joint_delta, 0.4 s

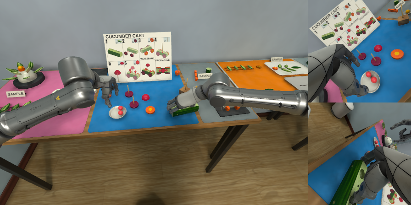R joints 54 68 -67 121 75 -38 -45, 606 -188 34, 47 2 -88, -15 99 -6, 90, tips 10 -1 134, 25 105 136, 7 105 135, -12 101 132. L joints 49 50 -46 128 44 -85 62, 604 132 131, 0 -7 -100, -97 25 -1, 39, tips 12 -12 134, 16 -89 136, 7 -47 80, -11 -43 71. Torso joints 676. Base. Camera 137 -8 555, 71 -7 -70, -9 -100 0

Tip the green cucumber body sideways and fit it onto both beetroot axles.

R510508507510507490513485t499513500i499491501m499494500r501498500 L500500500501500500500499t500500500i500500500m500500500r500500500 B500500500
